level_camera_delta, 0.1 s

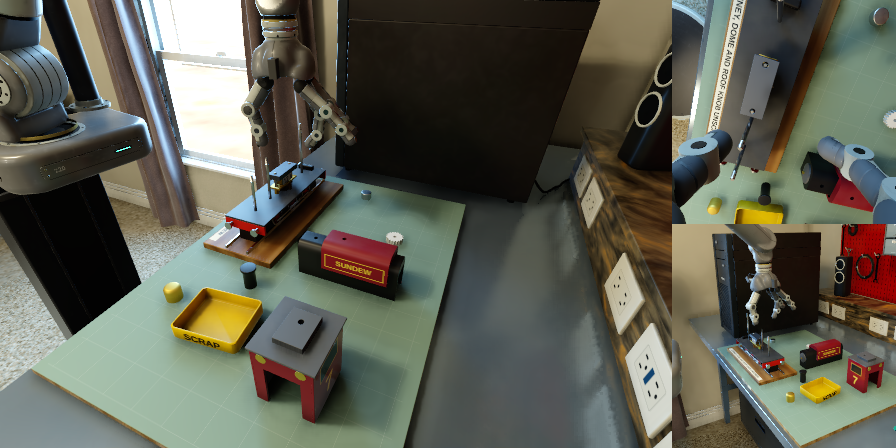R -88 245 679, 3 100 0, 99 -3 -15, 75, tips 0 -58 176, 30 122 159, 0 40 178, -30 124 157. Base. Camera 456, 1 55 83, 100 -2 0

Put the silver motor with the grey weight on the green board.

R480519530500524501487t500511500i500502498m500495500r500500500 B500500500
